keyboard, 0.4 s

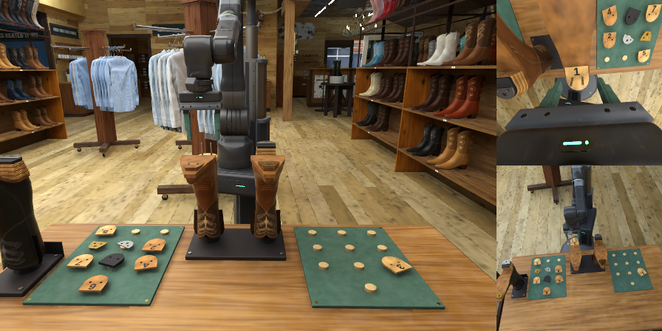R -127 178 911, 1 100 0, -100 1 3, 67. Base. Camera 1209, 0 28 96, 100 1 0

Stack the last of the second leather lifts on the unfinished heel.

> a73 f8 s34 z3
